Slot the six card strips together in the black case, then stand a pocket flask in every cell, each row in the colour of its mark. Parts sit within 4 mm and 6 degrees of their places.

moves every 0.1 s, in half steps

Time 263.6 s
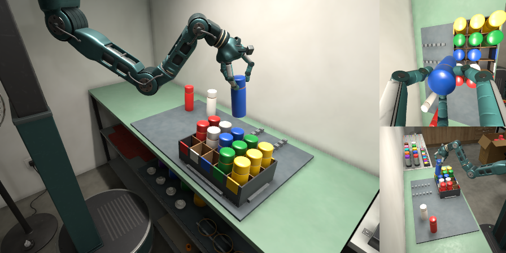C531 R542565438536593503407536493048t500469652i528516652m471517652e462566447

R428496388500520513500
R420498393500522513500
R417504400499522515500
R428528419500518513500
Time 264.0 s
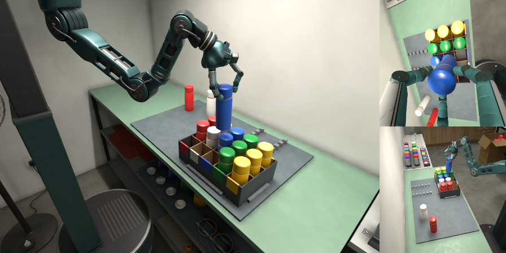C531 R526566416528596498404528507048t500469652i528516652m471517652e457568435

R446556441500514509500
R472590471
R491606491498502504500
R499596502
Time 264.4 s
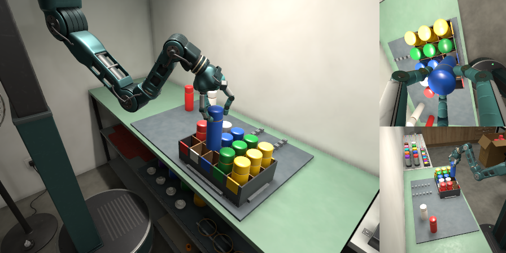C531 R521584411524597497404524511048t500469652i528516652m471517652e448577434

R501566503
R500534500
hold
hold
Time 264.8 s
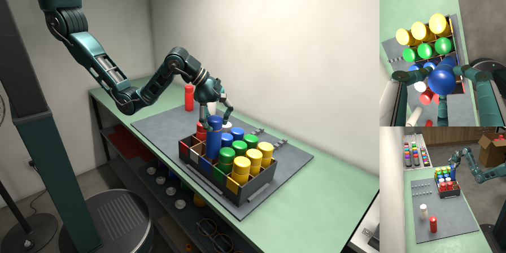C531 R521591411524597497404524511048t500469652i528516652m471517652e445582436

hold
hold
R502518501
R503542499
R500574500
